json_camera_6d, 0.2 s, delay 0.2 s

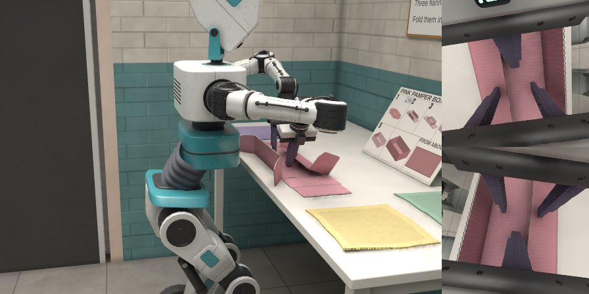R 249 58 1719, -10 76 65, 97 -5 22, 0. L 241 23 1775, 1 96 27, -97 7 -22, 71. Base. Camera 536, 1 -96 -27
{"right": {"position": [0.249, 0.058, 1.719], "rotation": [-0.198, -0.652, 0.732, 0.975, -0.051, 0.217], "gripper": 0.000}, "left": {"position": [0.241, 0.023, 1.775], "rotation": [0.230, 0.264, -0.937, -0.973, 0.074, -0.218], "gripper": 0.071}, "base": [0.000, 0.000, 0.000]}

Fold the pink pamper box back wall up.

{"right": {"position": [0.250, 0.064, 1.720], "rotation": [-0.196, -0.649, 0.735, 0.975, -0.049, 0.217], "gripper": 0.000}, "left": {"position": [0.251, 0.010, 1.773], "rotation": [0.225, 0.263, -0.938, -0.974, 0.048, -0.220], "gripper": 0.071}, "base": [0.000, 0.000, 0.000]}
